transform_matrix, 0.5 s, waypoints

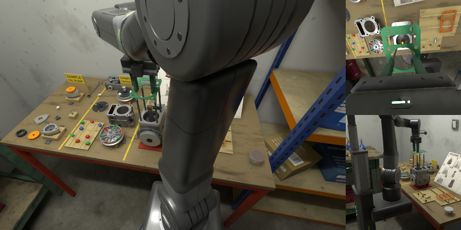R 368 184 1157, 0 0 -100, -2 -100 0, 51. Base. Head 9 46. Camera -90 13 1517, 69 10 -72, 15 -99 0
matrix: 1.000 -0.021 0.002 0.368 -0.021 -1.000 -0.004 0.184 0.002 0.004 -1.000 1.157; gripper: 0.051
base: 0.000 0.000 0.000
head: 0.151 0.800

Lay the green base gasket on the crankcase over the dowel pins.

matrix: 1.000 -0.021 -0.001 0.369 -0.021 -1.000 -0.002 0.184 -0.001 0.002 -1.000 1.155; gripper: 0.053
base: 0.001 0.000 -0.001
head: 0.148 0.798
